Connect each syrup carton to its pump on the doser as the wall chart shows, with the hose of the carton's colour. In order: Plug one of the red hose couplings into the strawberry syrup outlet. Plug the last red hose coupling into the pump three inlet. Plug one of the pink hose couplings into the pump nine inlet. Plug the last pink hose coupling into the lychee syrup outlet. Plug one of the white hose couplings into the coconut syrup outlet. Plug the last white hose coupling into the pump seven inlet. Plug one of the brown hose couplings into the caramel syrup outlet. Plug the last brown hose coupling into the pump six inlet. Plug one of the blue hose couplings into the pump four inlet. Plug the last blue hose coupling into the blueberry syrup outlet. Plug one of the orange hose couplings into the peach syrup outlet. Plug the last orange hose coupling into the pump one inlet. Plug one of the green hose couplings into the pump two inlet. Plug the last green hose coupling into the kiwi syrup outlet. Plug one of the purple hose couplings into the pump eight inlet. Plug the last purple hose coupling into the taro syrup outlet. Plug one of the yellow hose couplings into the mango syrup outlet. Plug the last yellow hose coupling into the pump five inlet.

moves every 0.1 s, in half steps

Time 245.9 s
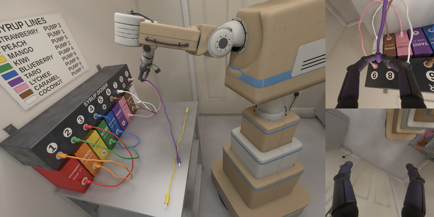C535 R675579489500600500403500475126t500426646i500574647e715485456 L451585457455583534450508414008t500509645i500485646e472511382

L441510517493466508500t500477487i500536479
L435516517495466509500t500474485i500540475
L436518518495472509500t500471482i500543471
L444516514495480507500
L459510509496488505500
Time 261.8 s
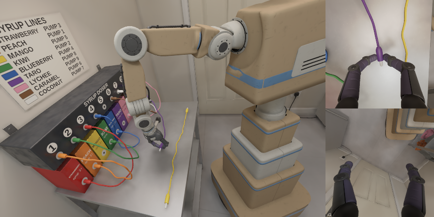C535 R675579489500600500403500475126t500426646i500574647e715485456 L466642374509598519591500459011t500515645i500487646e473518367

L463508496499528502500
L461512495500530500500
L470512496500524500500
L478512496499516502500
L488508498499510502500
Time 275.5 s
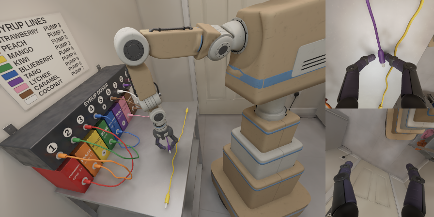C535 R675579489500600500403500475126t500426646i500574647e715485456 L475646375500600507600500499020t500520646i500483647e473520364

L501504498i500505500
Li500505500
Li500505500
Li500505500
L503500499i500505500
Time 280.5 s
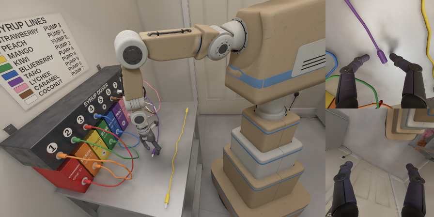C535 R675579489500600500403500475126t500426646i500574647e715485456 L455646374500600501580501439047t500532646i500468647e472522367

Lt500487497i500521495
L503498499t500483495i500526492
Lt500504501i500494502
Li500486504
Lt500511503i500482505
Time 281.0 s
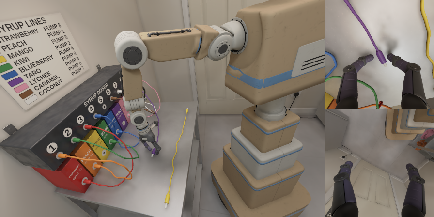C535 R675579489500600500403500475126t500426646i500574647e715485456 L455647374501600502580500439032t500526645i500478645e472522367

Lt500504501i500493501
Li500496501
L501498498499500502500i500497501
L503496499497498503500
L504494501494498504500
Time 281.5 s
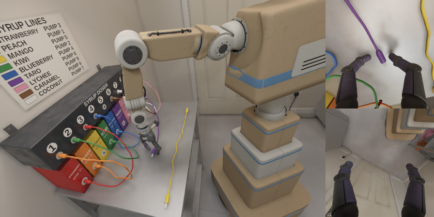C535 R675579489500600500403500475126t500426646i500574647e715485456 L456646373500600500580500440043t500530646i500470647e472522367

L503492503488496509500i500498500
L506488502485494512500i500500499
L508484503480494514500i500501500
L509480505478492515500i500501500
L509478505475492517500i500501500
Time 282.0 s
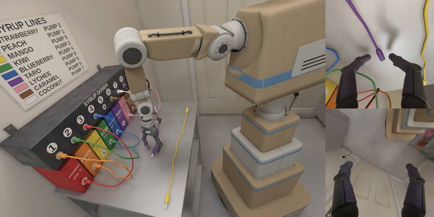C535 R675579489500600500403500475126t500426646i500574647e715485456 L456644374490598486583500444043t500530646i500470647e471521369

L509478505473490518500
L509478505473490518500
L506480506475492517500
L505484504478494514500
L506488502481494510500
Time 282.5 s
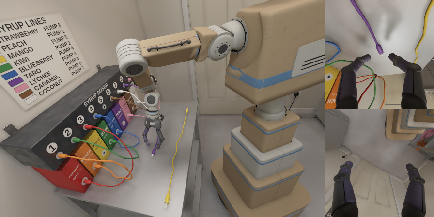C535 R675579489500600500403500475126t500426646i500574647e715485456 L458638375478590462587500451043t500530646i500471647e469530372

L504492501487496508500
L504496501490496505500
hold
L503498499
hold
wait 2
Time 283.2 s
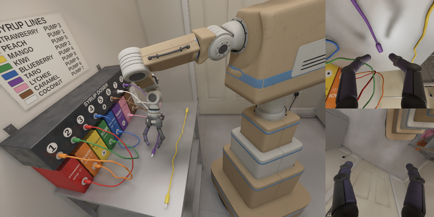C535 R675579489500600500403500475126t500426646i500574647e715485456 L458638376477587456588500453043t500530646i500471647e468536374

hold
hold
L499508496499492502500t500495500i500505500
L496520492499486502500
L496526492500486500500t500495500i500505500
L498524495500488500500t500495500i500505500
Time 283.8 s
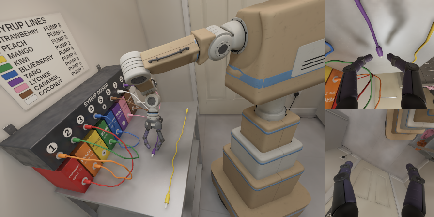C535 R675579489500600500403500475126t500426646i500574647e715485456 L457642374480586454592500461032t500525646i500476647e468540374

L499520496500492500500t500495500i500505500
L501516498t500495500i500505500
L503510499t500495500i500505500
L503506499t500495500i500505500
L503504499t500495500i500505500
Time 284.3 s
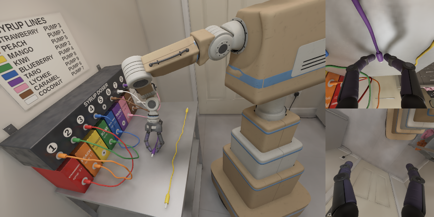C535 R675579489500600500403500475126t500426646i500574647e715485456 L457646374482586453593500463017t500516646i500483647e468544375

L501504498t500495500i500505500
Lt500495500i500505500
L503502499502500501500t500499500i500501500
L501504498t500494497i500509496
Lt500488495i500518492
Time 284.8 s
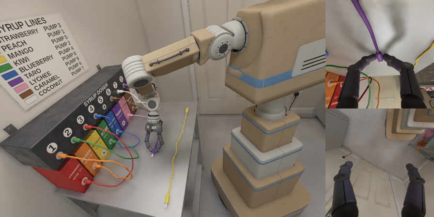C535 R676579489500600500403500475126t500426646i500574647e715485456 L457646374481586453593500463013t500514646i500485647e468544375

L500502500t500484492i500524488
L500500500i500522490
L500496500
L500490500t500485493
L501486498t500487494i500518492
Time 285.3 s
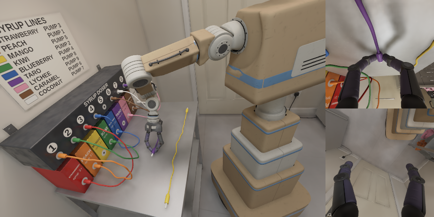C535 R675579489500600500403500475126t500426646i500574647e715485456 L457646374481587454593500463009t500513645i500487646e468543375

L503484499t500492497i500511496
L503484499t500494498i500509497
L503488499
hold
Lt500493497
hold
L501496498t500491497i500511496
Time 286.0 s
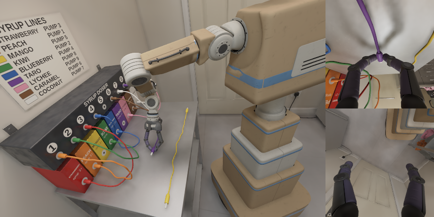C535 R675579489500600500403500475126t500426646i500574647e715485456 L457644374481587454593500463011t500514646i500487646e468541375

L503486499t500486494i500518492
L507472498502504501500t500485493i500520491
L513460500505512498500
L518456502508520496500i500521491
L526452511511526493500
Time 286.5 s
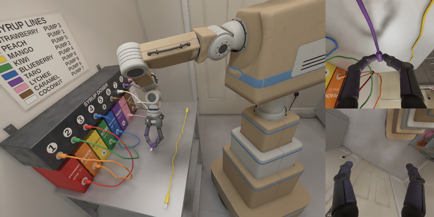C535 R675579489500600500403500475126t500426646i500574647e715485456 L459636375478589460588501453009t500513645i500487646e469533373

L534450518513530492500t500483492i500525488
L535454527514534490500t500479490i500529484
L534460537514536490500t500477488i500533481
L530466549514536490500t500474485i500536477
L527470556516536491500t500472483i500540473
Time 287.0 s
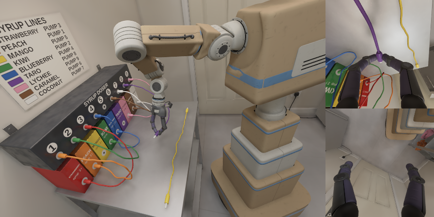C535 R675579489500600500403500475126t500426646i500574647e715485456 L467625386475595479569502428008t500512645i500487646e472518369

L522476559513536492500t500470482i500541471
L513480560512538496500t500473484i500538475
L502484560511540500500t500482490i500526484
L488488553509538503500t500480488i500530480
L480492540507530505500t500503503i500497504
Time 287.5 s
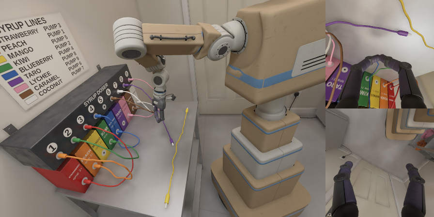C535 R675579489500600500403500475126t500426646i500574647e715485456 L467622402472596497541509409000t500506643i500495643e473516368

L485494518t500503504
Lt500501503i500499503
Lt500497501i500503501
L503496499500500500500t500491496i500512494
Lt500479488i500529482
Lt500482490i500526485
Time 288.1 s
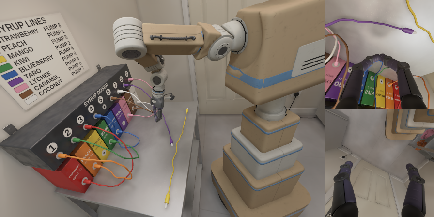C535 R675579489500600500403500475126t500426646i500574647e715485456 L466621403471596498537510408000t500506645i500495646e473516368

L501500496500498500500t500487493i500520489
L504502495501494498500t500498497i500508495
L507504492501486496500t500515500i500488500
L512510485503476492500t500525500i500475501
L516514480502468488500t500522501i500475502
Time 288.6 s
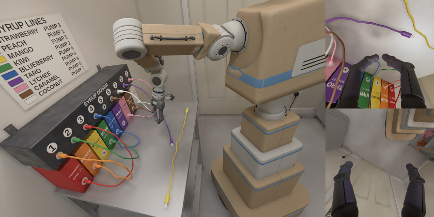C535 R675579489500600500403500475126t500426646i500574647e715485456 L467623402475597497547509412016t500519645i500486646e473516368

L515512482504470489500
L512510483503474491500
L512508485503476492500i500498500
L512508485503476492500t500499500
L511508487505478493500
